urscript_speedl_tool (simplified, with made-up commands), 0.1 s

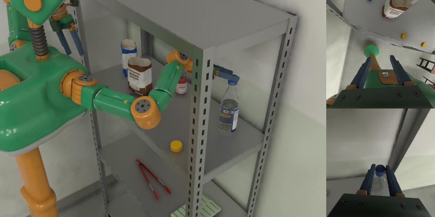R 225 633 1028, 81 48 34, 39 -1 -92, 30. L -329 626 1190, 24 97 -5, 84 -24 -49, 56. Camera 1908, 0 60 80, 100 1 0

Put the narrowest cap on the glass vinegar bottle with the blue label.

right: speedl(in_tool([0.000, 0.000, 0.000, 0.00, 0.00, 0.00]), a=5)
right: rq_move(69)
left: speedl(in_tool([0.000, 0.000, 0.000, 0.00, 0.00, 0.00]), a=5)
left: rq_move(76)
